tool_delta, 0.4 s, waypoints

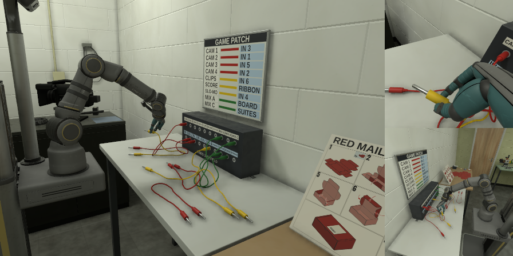R -195 334 1295, -49 86 16, 53 15 84, 7, tips 13 22 104, 14 45 105, 6 38 53. Base. Camera 459, 0 24 97, 100 -1 0

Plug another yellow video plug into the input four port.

R475514450484502545493t501509498i501491497m500500500 B500500500
